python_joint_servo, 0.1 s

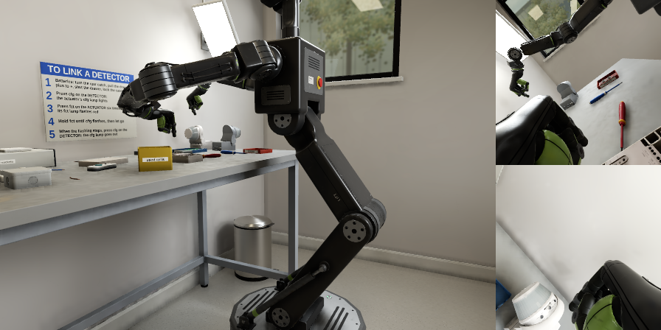R joints 87 33 -69 56 58 -70 11, 702 -304 1052, 3 -20 -98, 99 12 0, 0, tips 21 44 81, 18 48 125, 6 43 74, -10 40 66, -22 38 60. L joints 64 56 -73 88 142 -65 -83, 450 161 952, -5 -48 -87, 5 87 -48, 0, tips 21 -44 80, 18 -47 124, 6 -44 74, -10 -41 66, -22 -39 60. Torso joints 428. Base. Camera -473 1201 988, 49 -86 -12, -87 -49 -1
right.servo_j([1.521, 0.572, -1.203, 0.969, 1.015, -1.227, 0.189])
right.gripper.move(0.000)
right.move_thumb(0.021, 0.044, 0.081)
right.move_index(0.018, 0.048, 0.125)
right.move_middle(0.006, 0.043, 0.074)
right.move_ring(-0.010, 0.040, 0.066)
right.move_little(-0.022, 0.038, 0.060)
left.servo_j([1.112, 0.985, -1.269, 1.533, 2.476, -1.128, -1.456])
left.gripper.move(0.000)
left.move_thumb(0.021, -0.044, 0.080)
left.move_index(0.018, -0.047, 0.124)
left.move_middle(0.006, -0.044, 0.074)
left.move_ring(-0.010, -0.041, 0.066)
left.move_little(-0.022, -0.039, 0.060)
torso.move(0.428)
base.move(0.000, 0.000, 0.000)

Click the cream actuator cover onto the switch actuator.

right.servo_j([1.534, 0.732, -1.188, 1.228, 1.079, -1.320, 0.263])
right.move_index(0.018, 0.047, 0.124)
right.move_middle(0.006, 0.043, 0.075)
right.move_ring(-0.010, 0.040, 0.067)
left.servo_j([1.247, 1.071, -1.372, 1.632, 2.357, -0.998, -1.220])
left.move_index(0.017, -0.048, 0.124)
left.move_middle(0.006, -0.044, 0.075)
torso.move(0.426)
